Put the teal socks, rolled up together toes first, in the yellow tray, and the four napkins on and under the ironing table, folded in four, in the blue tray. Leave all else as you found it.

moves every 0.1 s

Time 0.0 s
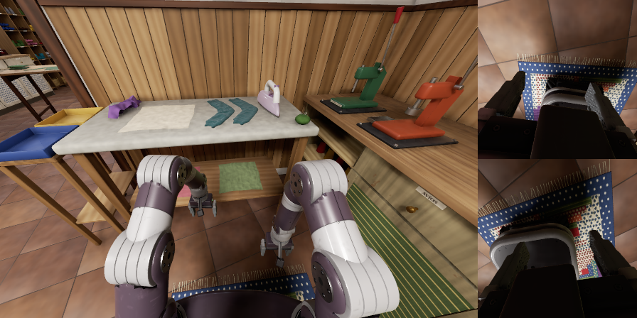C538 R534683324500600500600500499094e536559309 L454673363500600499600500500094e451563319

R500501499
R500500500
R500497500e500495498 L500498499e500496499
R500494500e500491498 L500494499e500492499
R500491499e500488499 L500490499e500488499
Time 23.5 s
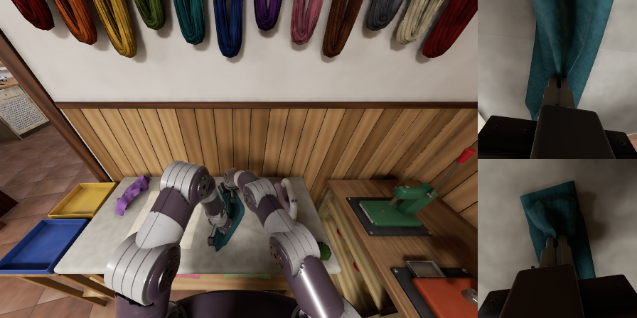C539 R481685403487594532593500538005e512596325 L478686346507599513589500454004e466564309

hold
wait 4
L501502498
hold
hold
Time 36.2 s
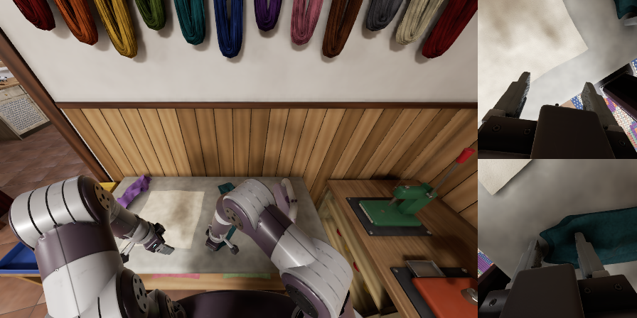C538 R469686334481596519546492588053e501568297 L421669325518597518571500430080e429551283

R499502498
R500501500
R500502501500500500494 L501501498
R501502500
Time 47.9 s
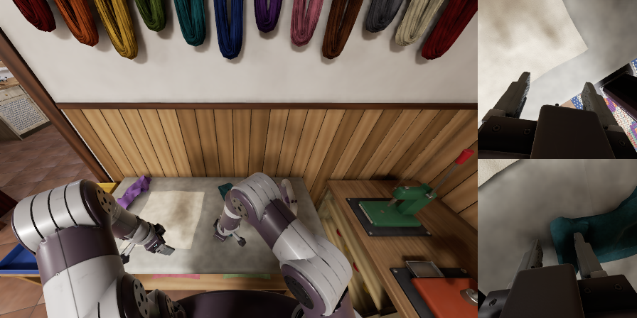C538 R475684346478592532546481587050e505567301 L421670324518597518571500430080e430553282

Re502507507
hold
hold
hold
R499501499
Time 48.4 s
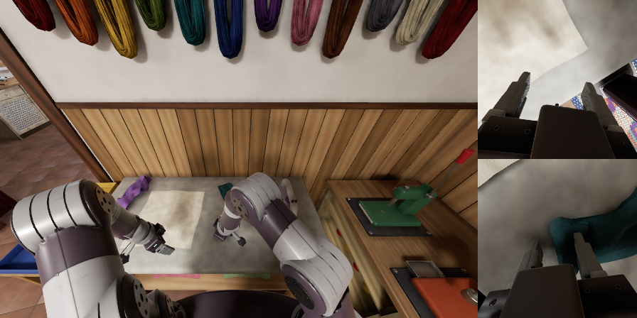C538 R475684346478592532546481587050e505567301 L421669324518597518571500430080e430552282

hold
R500502499
R500502499
hold
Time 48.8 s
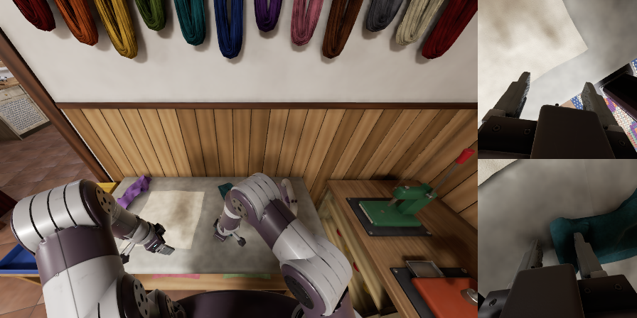C538 R475684346478592532546481587050e505568301 L421669324518597518571500430080e430552282

R499501499
R499502499
R499502499
hold
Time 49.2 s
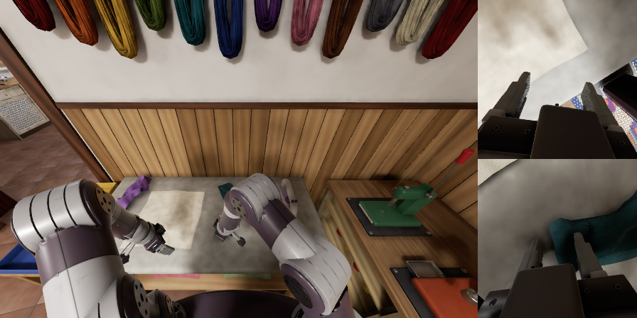C538 R474685346478592532546481587050e505568302 L421669324518597518571500430080e430552282

R500501499500500500497
R500501500
R500501501500500500496
R501501502501500500500
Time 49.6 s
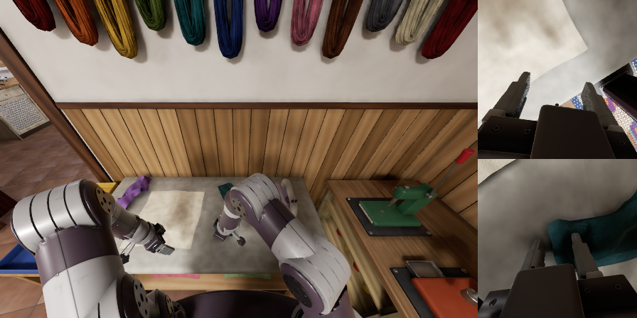C538 R475685347478592532546481587044e505569302 L421669324518597518571500430080e430553282

R502501502502500500496
R502501503503500499500
R502500502504500498496
R501501502504500498500
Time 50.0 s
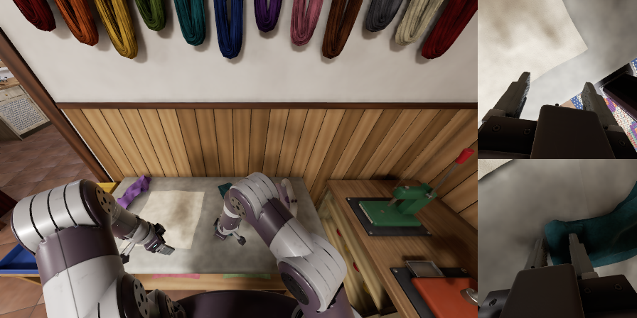C538 R475685348480591535545477586036e504568303 L421669324518597518571500430080e430553282

R502501501504500498496
R502501502505500498500
R502501502505500497496
R503501501506500497500
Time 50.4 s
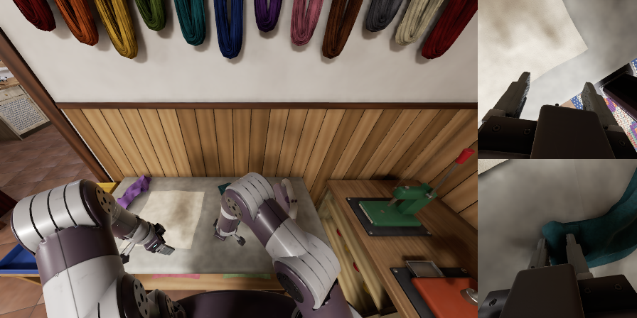C538 R476685350483590541544470585029e502568303 L421669324518597518571500430080e430553282

R503501501508500497496
R503501501508500496500
R503502501508500496496
R502502502506500497500
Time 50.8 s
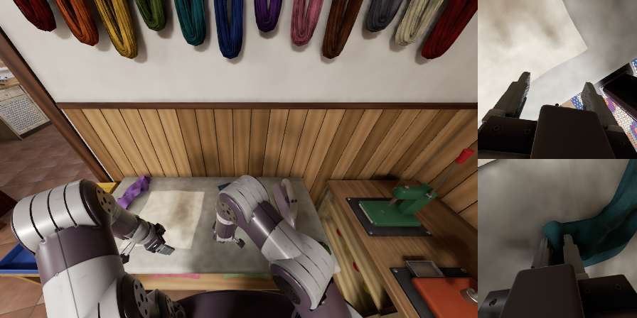C538 R476685351488585550542458581021e498570301 L421669325518597518571500430080e430553282

R502501501503500499496
hold
R502501500500500500496
hold
